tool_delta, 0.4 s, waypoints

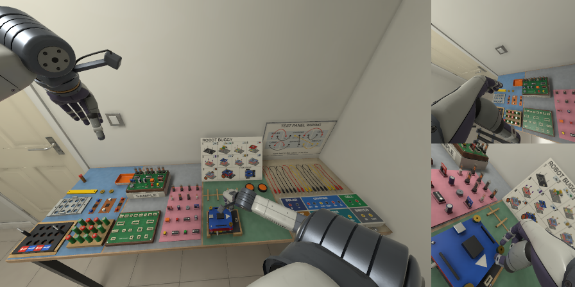R 67 695 423, 1 100 0, -40 0 92, 10, tips 16 30 124, 16 65 125, 7 44 69, -9 40 61, -21 39 55. L -335 198 365, 0 100 0, 61 0 -80, 96, tips 15 12 123, 21 -106 124, 4 -106 125, -13 -107 122, -28 -104 102. Base. Camera 787, 0 57 82, 100 0 0

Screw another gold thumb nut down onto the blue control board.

R502498499500501423494t500503500i500497500m499499506r499500505l500500504 L500500499 B500500500
